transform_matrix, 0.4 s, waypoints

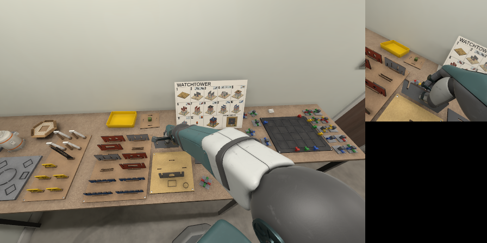R 148 574 139, -30 13 -95, 60 80 -8, 0, tips 15 40 123, 24 52 125, 7 52 125. Base. Head 52 50. Camera -13 235 732, 39 51 -77, 79 -61 0
matrix: -0.747 0.595 -0.297 0.148 0.587 0.800 0.125 0.574 0.312 -0.081 -0.947 0.139; gripper: 0.000; thumb: 0.015 0.040 0.123; index: 0.024 0.052 0.125; middle: 0.007 0.052 0.125
base: 0.000 0.000 0.000
head: 0.914 0.874

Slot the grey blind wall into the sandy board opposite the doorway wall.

matrix: -0.768 0.583 -0.265 0.144 0.548 0.812 0.199 0.539 0.331 0.007 -0.943 0.086; thumb: 0.022 0.081 0.096; index: 0.018 0.031 0.113; middle: 0.004 0.032 0.111
head: 0.912 0.874
